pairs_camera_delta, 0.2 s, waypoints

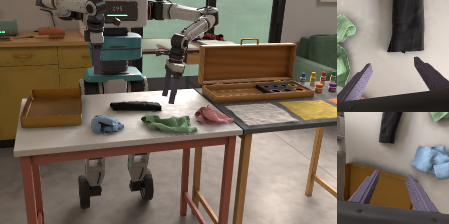R -301 -187 1610, -10 82 57, 24 57 -78, 65. L -1 -68 1776, -19 93 30, -27 -34 90, 101. Base. Camera 618, 3 -94 -35

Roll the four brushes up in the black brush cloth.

R: position x=-1 y=+0 z=+0 rotation rx=-0.3 ry=-0.1 rz=-0.4 | L: position x=-20 y=+24 z=-23 rotation rx=+1.5 ry=+1.4 rz=-6.0 grip=-5 | base forward=+0 left=+0 turn_left=+0.0
